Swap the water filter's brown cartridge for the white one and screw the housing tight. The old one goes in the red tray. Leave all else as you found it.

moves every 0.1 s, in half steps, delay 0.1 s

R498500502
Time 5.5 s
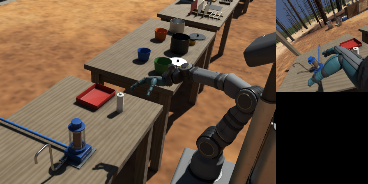C533 R514670509436536432433518572081t513490603i518589604m503590605e609640461

R498496502
R498482502e500482500
R500464502e500464500
R500446502e500450498
R500436502e500446498
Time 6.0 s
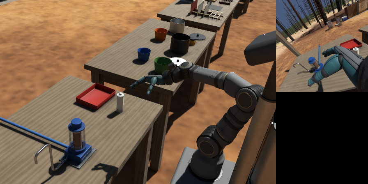C533 R514667509436536432433518572081t513490603i518589604m503590605e609638461

R498436502e500446498
R498440502e502446500
R498444502e502446500
R500448502e500446500
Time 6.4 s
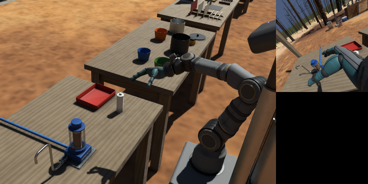C533 R514657509436536432433518572081t513490603i518589604m503590605e609629460

R500454502e500446500
R500468500e500452502
hold
R498494502
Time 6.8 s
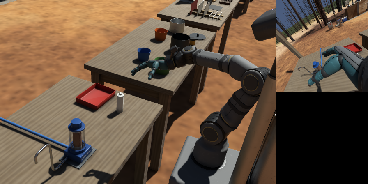C533 R514649509436536432433518572081t513490603i518589604m503590605e609620461

hold
hold
hold
B501500500
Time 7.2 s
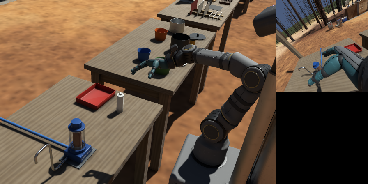C533 R514649509436536432433518572081t513490603i518589604m503590605e609619461

B508498500
B521495500
B536493500
B548490501
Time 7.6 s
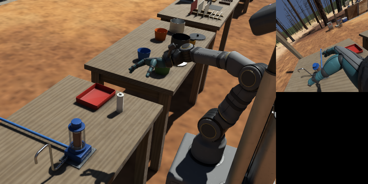C533 R510648512436536432433518572081t513490603i518589604m503590605e606619463

B555489501
B557488500
B554489500
B547490500
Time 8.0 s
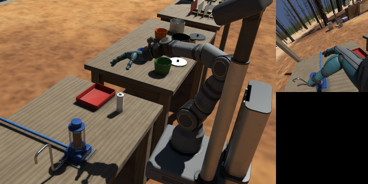C533 R489649526437536432433518572081t513490603i518589604m503590605e587619476

B536493500
B521495500
hold
hold
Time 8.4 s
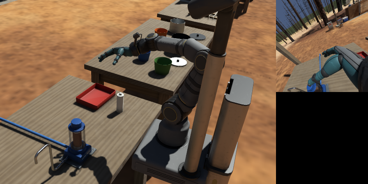C533 R477649534437536432433519572081t513490603i518589604m503590605e573619485

hold
R498500500
hold
hold
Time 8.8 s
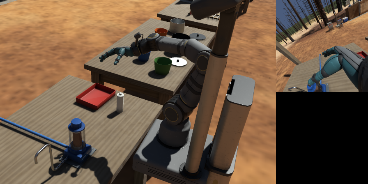C533 R478649533437536432433518572081t513490603i518589604m503590605e573619485

hold
R478522495481484489500t500504501i500496501m500496500
R457548490461468478500t500510501i500490501m500490500
R431576480440450463500t500511501i500489501m500488500
R415594473431442452500t500506500i500495500m500495500
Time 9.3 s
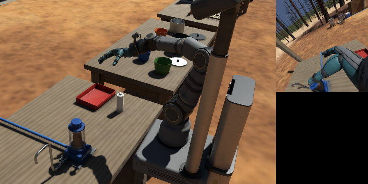C533 R476651532443533425429527565079t513493604i518585605m503586605e569617489

R408604463431440438500t500504500i500497500m500496500
R406608455440446424500t500509501i500494501m500497500
R413604445467460408500t500502500i500499500m500498500
R423594440496476398500t500508500i500496500m500498500
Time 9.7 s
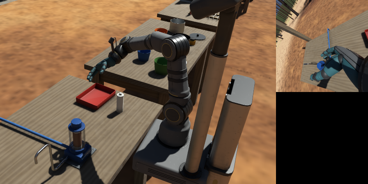C533 R463666526479513403430568524063t513502605i518577606m503578605e540617508

R438578434528496395500t500497499i500502499
R450562435554512403500
R460546436577526420500
R470534436592534435500
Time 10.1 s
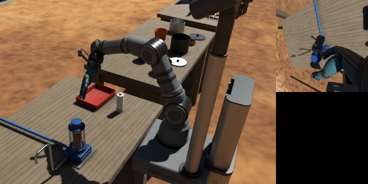C533 R453681515498525403477594525059t513504604i518576605m503577605e523624509

R478524437603536452500
R482518437608536464500m500501500
R484514437614534474500
R483512439615532483500
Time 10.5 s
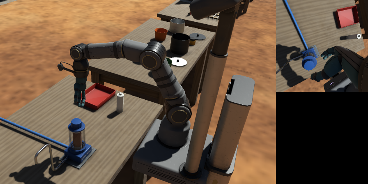C533 R449688506498572431514569571062t513502604i518577605m503576605e523623497

R487512441609526488500
R489510449595522491500
R494506466564516496500
R497504484536508498500
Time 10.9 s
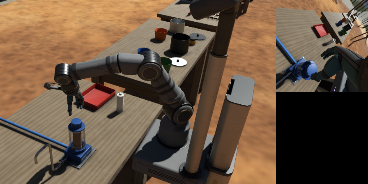C533 R446691497499599485532515594063t513502604i518577605m503577605e518627483

hold
hold
hold
hold
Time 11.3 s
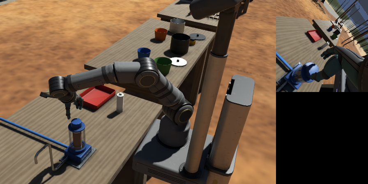C533 R446691496500600501535500594063t513502604i518577605m503577605e516630479

hold
hold
R502498504
hold
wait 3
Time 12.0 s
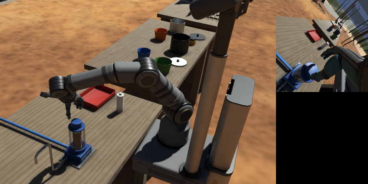C533 R446691496500600500535500594063t513502604i518577605m503577605e516630479

R502502502500516500500
R504502500500534500500
R506504498500556500500
R506506496498568500500
R508508494498576500500
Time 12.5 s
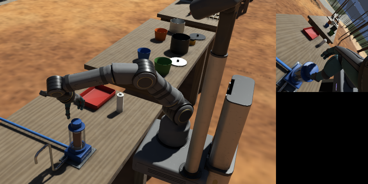C533 R447692496500600501549500587063t513502604i518577605m503577605e513632479

R508512494500578500500t500502500i500497500m500497500
R508530494500568498500t500506501m500499500
R506550498500554498500t500504500m500498500
R504562500500532500500t500508500i500493500m500494500
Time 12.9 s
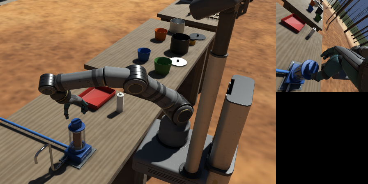C533 R448694494500600500581500559059t513504604i518575605m503576605e506639479

R502562500500516500500t500511500i500488500m500488500
R502544500t500512500i500487500m500488500
Rt500511500i500489500m500488500
Rt500507499i500495499m500499499
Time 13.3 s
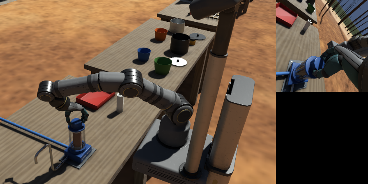C533 R448703494500600501588500547040t513513605i518565605m504566605e503642480

R500506502t502523494i499486497m500496498
Rt503537486i499478493m500492496
Rt504538486i499476493m500490497
Rt504539485i499473492m501487497
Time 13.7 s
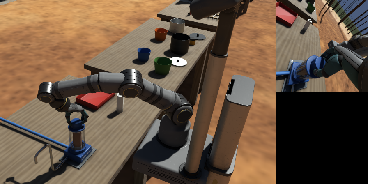C533 R448704494500600501588500547036t513516604i518564605m503564604e503643480

Rm501487497
hold
Rt504539484
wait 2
R502504502498478500500
R502504502498452500500
R502504502500414500500
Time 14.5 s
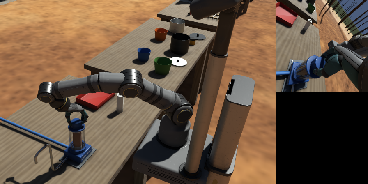C533 R448704494500600500587500549036t513516605i517564605m503564605e503642479

R502504504500386500500
R500504504500366500500t497538484i502472491m501489497
R498504506500358498500
R496504506500354498500t493538484m502491497
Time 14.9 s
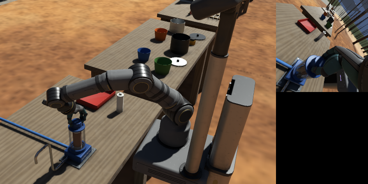C533 R449704494499600500550501586035t520516604i515564605m502562604e513634477

R498504504502354498500
R500504502500354500500i497476492m501489497
R502504502500354500500t506539485i496478493
R504504504500354498500
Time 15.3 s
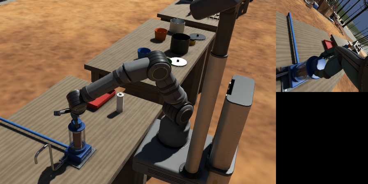C533 R448704494500600500473500596035t507515604i521561605m505563605e527622482

R506504504500358498500t508538486m499489497
R504506504500378500500
R504506504500404500500
R504506504502422500500t506539485i499476492
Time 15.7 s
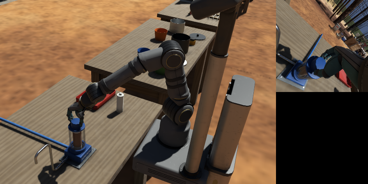C533 R448704494501600499413501550036t511514604i518563605m503563605e539617492

R504506504502432500500
R502506506502434500500
R502506506500436500500t504539484i500474492
R500506504500436500500
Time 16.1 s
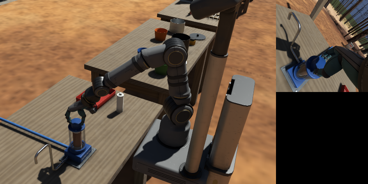C533 R448704494501600500401501511036t513515604i516564605m502563605e541616495

R500506504500436502500e487504525
R500504504500432502500
R500504504500414500500
R498504502498388500500
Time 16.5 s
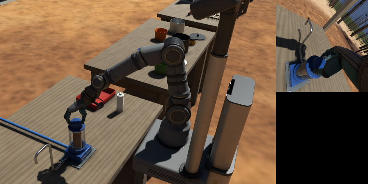C533 R449704494500600500403500476036t513516604i517564605m502563605e540616498

R498504502498368500500
R498504502498358502500
R498504502498356502500
R498504502498356502500
